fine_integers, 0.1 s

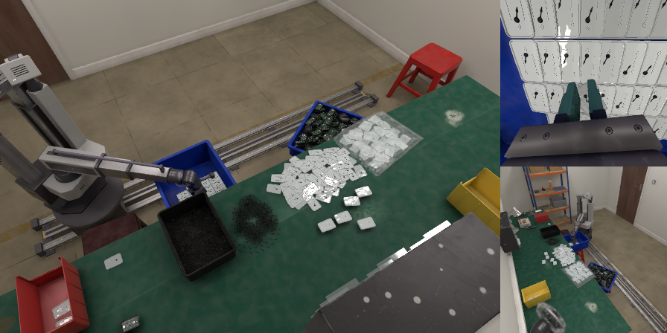R 760 209 466, 9 19 -98, 91 -41 0, 16. Base. Camera 1395 -438 1917, -26 51 -82, 91 42 -3
75980,20875,46588,-25355,-16337,-2676,1584,0,0,0

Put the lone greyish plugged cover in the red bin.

75979,20874,48014,-25352,-16337,-2681,1584,-4,-3,-1
